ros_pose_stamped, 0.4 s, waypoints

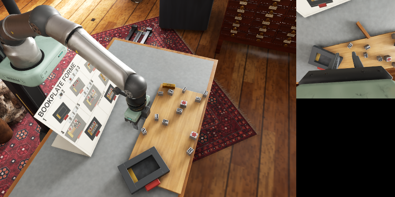R 695 -171 142, 0 1 -100, 16 99 1, 40. Base. Camera 898 -595 927, -21 56 -80, 95 32 -3
pose: {position: {x: 0.6952, y: -0.1713, z: 0.1419}, orientation: {x: -0.080, y: -0.997, z: -0.003, w: 0.000}}
gripper: {position: 0.0403}
base: {forward: 0.0000, left: 0.0000, turn_left: 0.000}

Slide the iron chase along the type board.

pose: {position: {x: 0.7110, y: -0.2380, z: 0.1018}, orientation: {x: 0.222, y: -0.974, z: -0.020, w: -0.028}}
base: {forward: 0.0000, left: -0.0001, turn_left: 0.000}
